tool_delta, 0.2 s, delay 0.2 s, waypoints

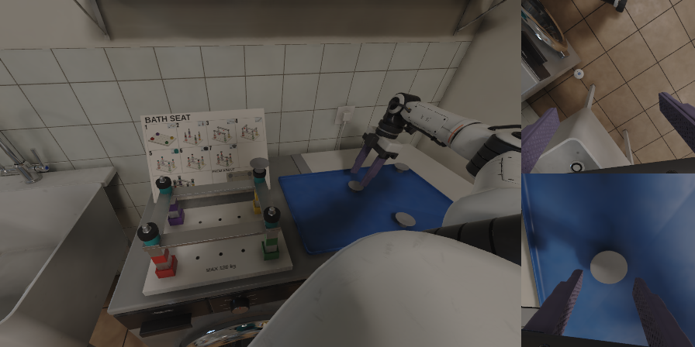R 355 447 575, -21 98 -1, 7 0 -100, 64. L -404 234 -28, 0 100 0, -27 0 -96, 128. Base. Head -46 37. Camera 520, 0 60 80, 100 0 0

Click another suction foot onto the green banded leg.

R503500514500500500497 L500500500500500500500 B500500500 E501500
